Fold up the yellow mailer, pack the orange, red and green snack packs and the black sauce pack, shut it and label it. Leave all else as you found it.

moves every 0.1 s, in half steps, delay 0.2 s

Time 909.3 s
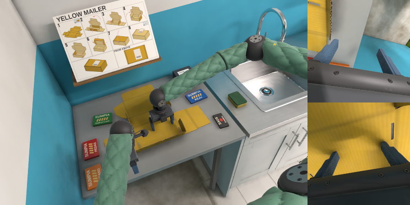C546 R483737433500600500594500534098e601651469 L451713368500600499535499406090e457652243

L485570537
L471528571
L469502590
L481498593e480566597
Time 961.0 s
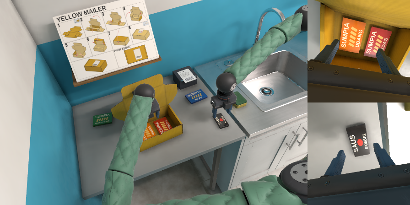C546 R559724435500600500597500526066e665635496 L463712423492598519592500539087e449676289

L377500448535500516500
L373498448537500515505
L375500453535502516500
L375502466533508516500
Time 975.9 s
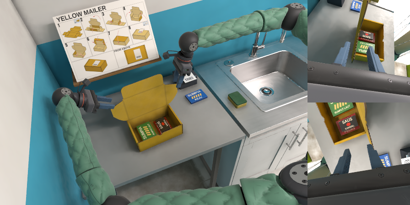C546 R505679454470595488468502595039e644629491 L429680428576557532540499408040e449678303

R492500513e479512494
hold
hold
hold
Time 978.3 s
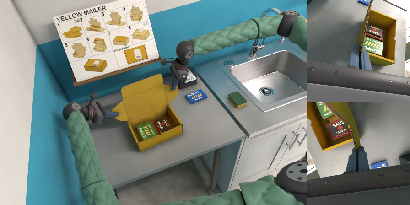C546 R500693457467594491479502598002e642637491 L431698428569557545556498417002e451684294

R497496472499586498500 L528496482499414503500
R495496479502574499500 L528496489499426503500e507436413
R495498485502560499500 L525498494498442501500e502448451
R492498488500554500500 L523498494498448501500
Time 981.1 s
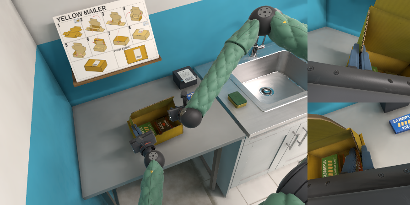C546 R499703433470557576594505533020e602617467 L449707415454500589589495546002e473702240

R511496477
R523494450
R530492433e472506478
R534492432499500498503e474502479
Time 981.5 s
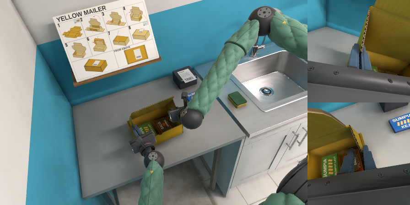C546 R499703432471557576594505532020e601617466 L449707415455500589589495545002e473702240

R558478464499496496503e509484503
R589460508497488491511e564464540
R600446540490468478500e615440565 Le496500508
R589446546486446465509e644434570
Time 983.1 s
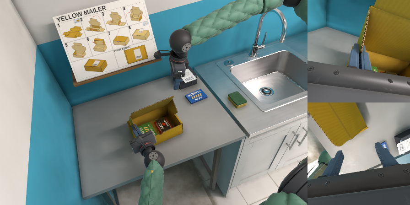C546 R502665439484598510489488599074e629594476 L449707415454500589589495546002e473701240

R420556468497484491500e392554443
R459546480e436542467
R489520493
hold
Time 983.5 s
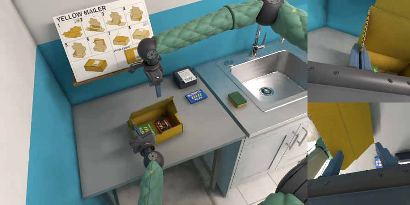C546 R480672434501600499461501592074e604605465 L449707415455500589589495545002e473701240

hold
R510510480501498502500
R514524461
R518538460493498498500
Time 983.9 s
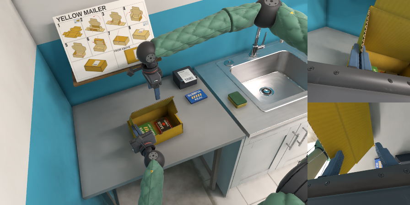C546 R478675434500600500461500592074e602607464 L449707415454500589589495546002e472701240

R515548470485500494500e482552502
R513558483480500490500e480566503
R509562495477500489500e477576501
R504558505475500489500e477580499
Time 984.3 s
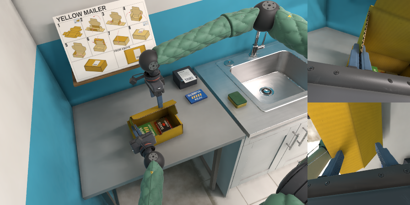C546 R481683426503600493460508591074e602612465 L449708414454500589589495545002e473702240

R500550513473500490500e475578496
R497542516473500490500
R495534516475500489500
R496526514480500492500
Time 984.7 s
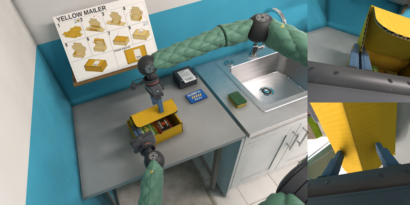C546 R481693427511596474461528588075e600625467 L449708415454500589589496546002e472701240

R498520513487500494493
R499518511
R501516508497502499488
R500512506
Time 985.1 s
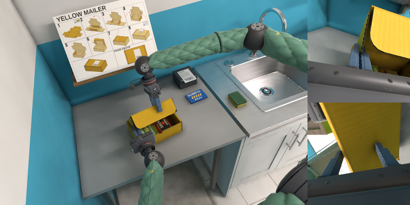C546 R479697430517591462463541583075e597634466 L449708415453500589588496546003e472701240

R502510506
hold
hold
hold
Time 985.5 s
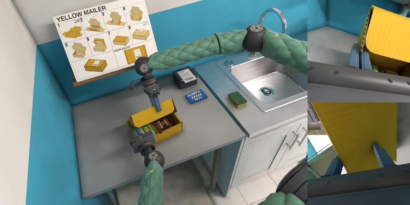C546 R479699431517591462464542583066e596636465 L449708415454501589589496546003e472701240

hold
R504504501500500500506 L506494498502502499518
hold
L504496499
hold
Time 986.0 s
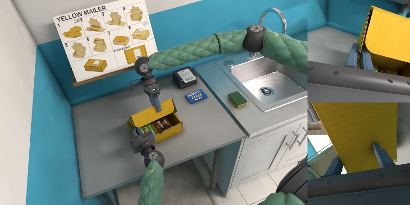C546 R479699431517591462463542583066e596636465 L449707415454500589589496546018e472701240

L508498485
L520496458e502468468
L527496436e504450450
L528496434e510456448
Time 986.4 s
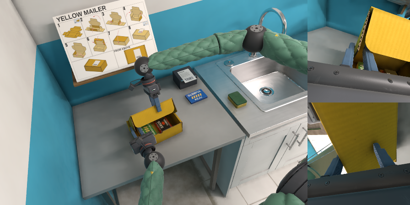C546 R479699431517591462463542583066e596636465 L449707414454500589589495545020e473701239

L528498438
R504504499503500501500 L520496441
R508508491513498506500 L498490444e536500450
R511512484523496511500 L482486445497500499500e550520447
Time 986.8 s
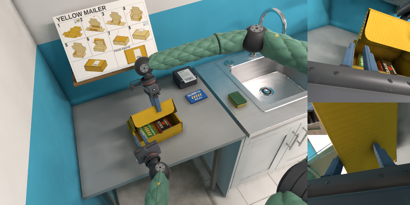C546 R479699431517591462463542583066e596636465 L455707400455500589589495545020e474690227

R515514480527496512500 L471484446495498497500e547518451
R511512484522496509500 L477484461487500494500e506462473
R509512489518498509500 L483486480478500491500e463406498
R508512491515500508500 L485488492473500488500e447382511
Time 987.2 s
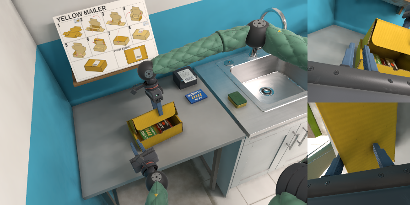C546 R480701428511597477459525588064e598631467 L451706389454503589589495546020e483690216

R508514493515500508500 L488490496473500488500e454394515
R508514491515500508500 L490488495473500488503e463410516
R508514491515500508500 L491490499468500487500e465426522
R508516491515500508500e487488485 L493492504465502484500e465432533
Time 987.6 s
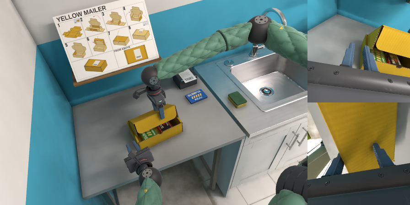C546 R481704426505599489457512590064e599627467 L448704387456524587589496546020e477670215

R508516493517500507500 L494490508463502483500e460438545
R506516494517500507500 L493490511462502481500e460450551
R506516494517500507500 L494492515455502479500e455454560
R507516496515500508500 L493494517451502479500
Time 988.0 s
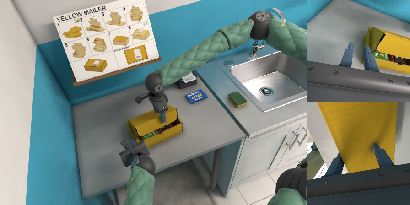C546 R482707425499600500457499590064e599622466 L446703388461548579589497546023e471657219

R507516496515500506500 L494490519446502476504
R507516496515500506500 L492492522438502472500
R506516494513500506515 L494490525433502470506
R509514489503500501500 L492490526430502468500
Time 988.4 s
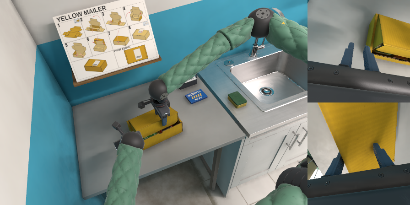C546 R482711424494599512458487590064e598618464 L443702391473578557589499545025e462647232

R513512483492500496525 L493490523433502470500e458388666
R513512481485500492500 L494490521443502475500e474406648
R511512482482500491500 L497492516456500481500e486420627
R510512486482500491500 L499492504475500489500e495450580
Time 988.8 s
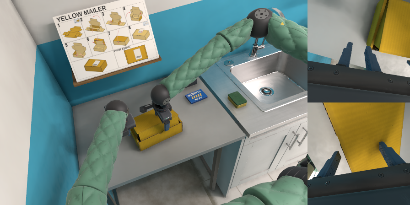C546 R483714421493599513458485589090e597618463 L441701397493599515590500543029e451624260

R509512489482500491500
R506514492485500494500 L502498493
R503514495
R503512497497500499500
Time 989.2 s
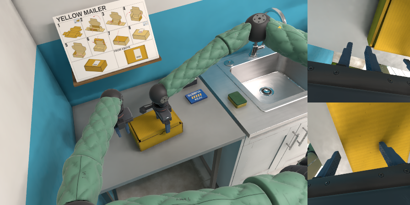C546 R485717419499600502457498590090e598624465 L441700398500600500590500543029e450613275

R504510499
hold
hold
R513466513505500503495e504480499
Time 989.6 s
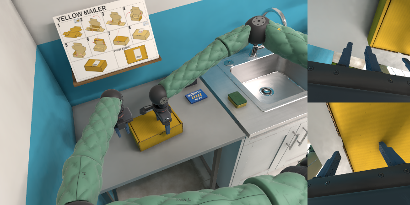C546 R485719419500600501457499590090e598626465 L441700398500600500590500543029e450613275

R525434530514498510474e524448509
R549430566531498523500e554420524
R575454597549496534464
R587470614557496538500
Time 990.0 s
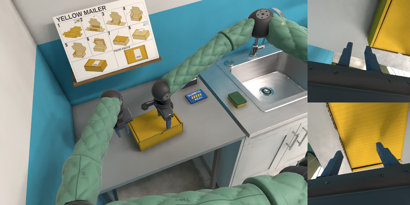C546 R487711423494600508457490590067e601620467 L440700398500600500590500543029e450613275

R587476616558496540483
R586484619557496538500e574458526
R584492619554496537500e571480529
R583506616546496531500e569510536
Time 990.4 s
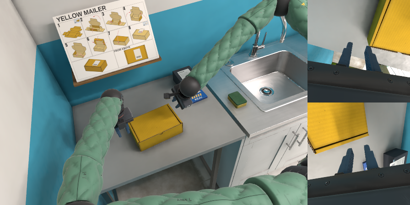C546 R504705447467583545464445576026e619602474 L441700398500600500590500543029e450613275

R585518615538498525500e571532542
R585528615533498523500e572546544
R581526610532498521497e573556543
R567522587525498517500e578578545
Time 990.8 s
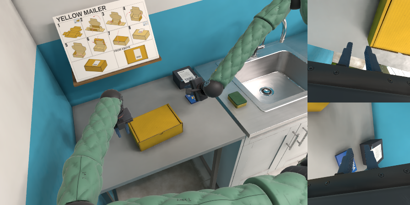C546 R521708471451558565476419554026e637600481 L440700398500600500590500543029e450613275

R547516558516500511500e573594543
R525506532511500507500e545570527
R510500511e509534509
Re494514502
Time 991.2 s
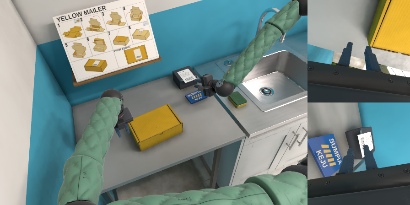C546 R533713488445542573485410541023e655613491 L441700398500600500590500543029e450614275

hold
hold
hold
hold
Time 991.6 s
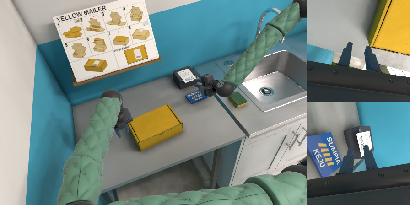C546 R533713488445540573485409539023e657617492 L440700398500600500590500543029e450614275

hold
R493514530512500504505e509572514
R486528559522500508500e527626523
R492532564519500506500e520608516
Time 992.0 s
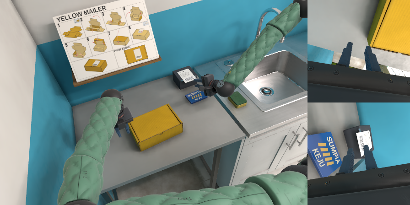C546 R533713489445540573486409539023e657617492 L441700398500600500590500543029e450613275

R492510547
R491500530
R493496523
R496496514
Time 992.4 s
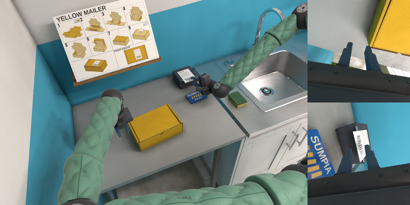C546 R530718500443530577489405529028e662633495 L441700399500600500590500543029e450613275

hold
hold
R504498501500500500472
R504498501
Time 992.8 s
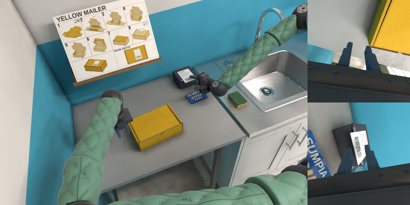C546 R529718503443530577489405529028e662634495 L440700398500600500590500543029e450613275

hold
hold
hold
hold
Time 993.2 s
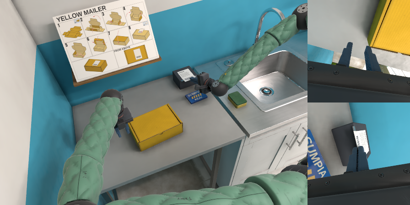C546 R529717503443530577489405529001e662634495 L441700398500600500590500543029e450613275

hold
R503490495
R504474492
R506454487e497476497
R509440482e499466496
